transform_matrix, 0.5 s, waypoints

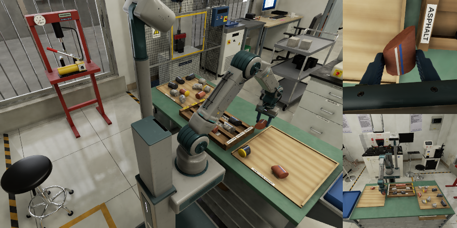R 586 -34 116, 0 0 -100, -17 99 0, 49. Base. Camera -386 -466 886, 46 65 -60, 81 -59 -1
matrix: -0.985 -0.171 0.004 0.586 -0.171 0.985 -0.001 -0.034 -0.004 -0.002 -1.000 0.116; gripper: 0.049
base: 0.000 0.000 0.000

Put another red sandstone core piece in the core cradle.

matrix: -0.540 -0.842 -0.001 0.467 -0.842 0.540 -0.003 0.050 0.003 -0.001 -1.000 0.116; gripper: 0.038
